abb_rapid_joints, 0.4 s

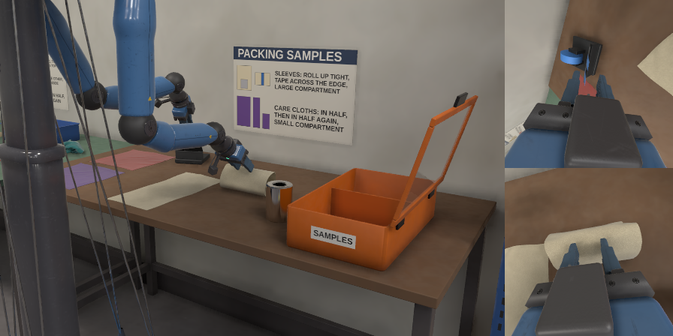R joints 1 -10 94 1 -33 -2, 534 -219 95, 77 0 -64, 0 -100 0, 43. L joints -16 19 81 -21 -72 -51, 654 136 180, 53 21 -82, -76 -30 -57, 34. Torso joints 831. Base. Camera -868 -1178 560, 80 53 -27, 55 -83 0
T_ROB_R: MoveAbsJ [0.7,-10.4,93.9,1.3,-33.5,-1.5], vmax, fine, tool0;
T_ROB_R: g_MoveTo 43.0;
T_ROB_L: MoveAbsJ [-15.6,19.0,81.2,-21.3,-72.3,-51.3], vmax, fine, tool0;
T_ROB_L: g_MoveTo 34.0;
Set_torso [830.5];
Set_base [0.0,0.0,0.0];

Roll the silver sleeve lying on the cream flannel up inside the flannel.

T_ROB_R: MoveAbsJ [0.7,-5.2,89.4,1.2,-34.3,-1.4], vmax, fine, tool0;
T_ROB_L: MoveAbsJ [-15.6,19.2,80.9,-21.3,-72.2,-51.3], vmax, fine, tool0;
Set_base [-0.1,0.1,0.0];
